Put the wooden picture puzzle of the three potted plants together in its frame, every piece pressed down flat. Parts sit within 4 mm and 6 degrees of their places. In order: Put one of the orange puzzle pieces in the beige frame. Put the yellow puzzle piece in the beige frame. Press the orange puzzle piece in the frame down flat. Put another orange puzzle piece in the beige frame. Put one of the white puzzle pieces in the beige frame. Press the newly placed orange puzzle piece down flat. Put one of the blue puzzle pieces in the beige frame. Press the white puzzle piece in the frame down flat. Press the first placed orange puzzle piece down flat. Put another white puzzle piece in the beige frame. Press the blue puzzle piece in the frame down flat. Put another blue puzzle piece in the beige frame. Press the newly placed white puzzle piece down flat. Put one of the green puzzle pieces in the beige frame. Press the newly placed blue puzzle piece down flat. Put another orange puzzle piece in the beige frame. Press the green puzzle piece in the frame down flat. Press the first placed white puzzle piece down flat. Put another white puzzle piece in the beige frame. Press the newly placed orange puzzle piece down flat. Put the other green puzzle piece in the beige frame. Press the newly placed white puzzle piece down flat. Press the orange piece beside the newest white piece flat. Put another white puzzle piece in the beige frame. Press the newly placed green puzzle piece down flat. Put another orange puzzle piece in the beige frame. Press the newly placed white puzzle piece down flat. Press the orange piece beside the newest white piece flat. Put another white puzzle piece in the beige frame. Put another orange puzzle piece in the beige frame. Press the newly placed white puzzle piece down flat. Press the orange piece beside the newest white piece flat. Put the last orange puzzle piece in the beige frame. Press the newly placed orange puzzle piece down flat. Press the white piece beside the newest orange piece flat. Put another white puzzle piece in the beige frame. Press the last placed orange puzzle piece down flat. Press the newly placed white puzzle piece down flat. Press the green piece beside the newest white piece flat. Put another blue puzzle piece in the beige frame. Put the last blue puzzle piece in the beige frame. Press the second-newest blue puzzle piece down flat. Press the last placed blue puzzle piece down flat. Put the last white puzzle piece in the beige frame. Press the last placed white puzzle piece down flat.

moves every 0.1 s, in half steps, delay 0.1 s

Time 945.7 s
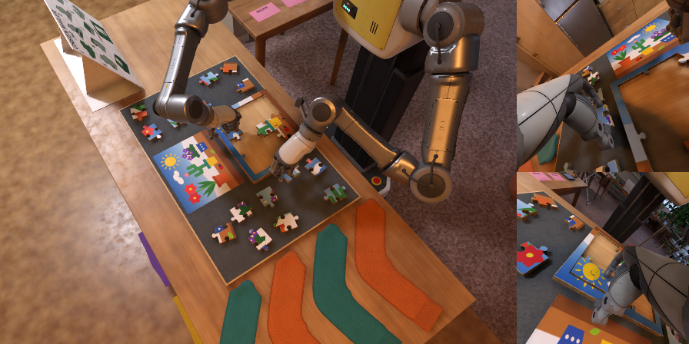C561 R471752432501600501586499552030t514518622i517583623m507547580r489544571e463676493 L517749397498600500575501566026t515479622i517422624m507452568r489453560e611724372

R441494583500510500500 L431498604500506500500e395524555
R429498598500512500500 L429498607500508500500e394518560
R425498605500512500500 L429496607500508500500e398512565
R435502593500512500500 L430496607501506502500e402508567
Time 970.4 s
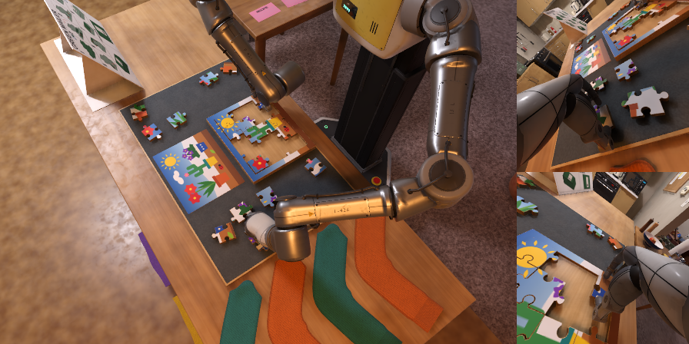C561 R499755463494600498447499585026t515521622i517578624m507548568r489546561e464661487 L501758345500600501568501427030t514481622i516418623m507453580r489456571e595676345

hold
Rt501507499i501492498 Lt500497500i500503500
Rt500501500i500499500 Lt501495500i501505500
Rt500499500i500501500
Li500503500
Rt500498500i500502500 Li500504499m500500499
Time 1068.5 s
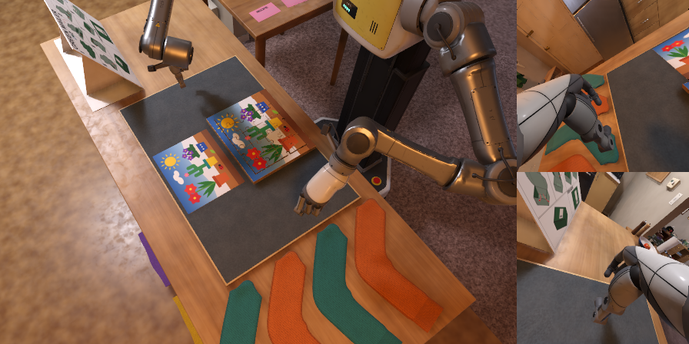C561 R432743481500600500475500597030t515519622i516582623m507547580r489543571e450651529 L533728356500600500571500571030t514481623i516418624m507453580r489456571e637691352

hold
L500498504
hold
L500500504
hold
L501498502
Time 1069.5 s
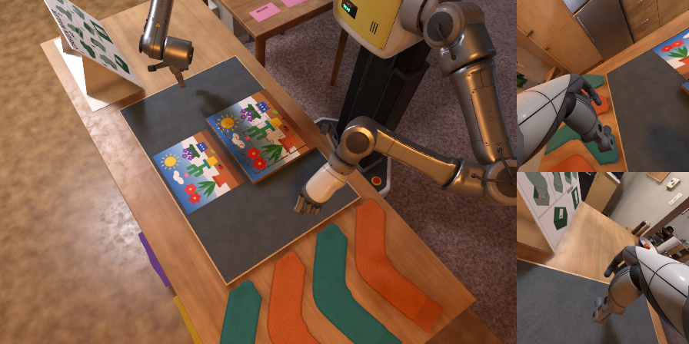C561 R432743481500600500475500597030t515519622i516582623m507547580r489543571e450651529 L533728356500600500571500571030t514481623i516418624m507453580r489456571e637691352

hold
hold
hold
hold
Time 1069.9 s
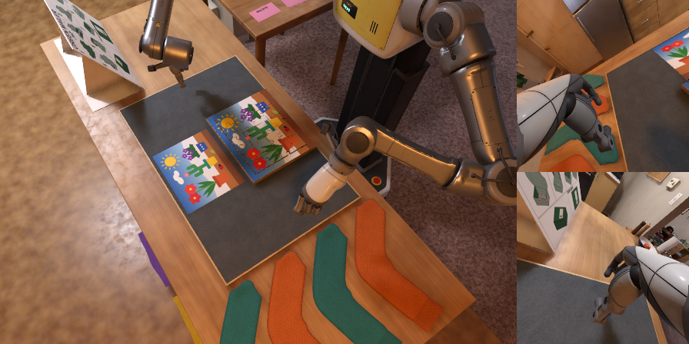C561 R432743481500600500475500597030t515519622i516582623m507547580r489543571e450651529 L533728356500600500571500571030t514481623i516418624m507453580r489456571e637691352

done
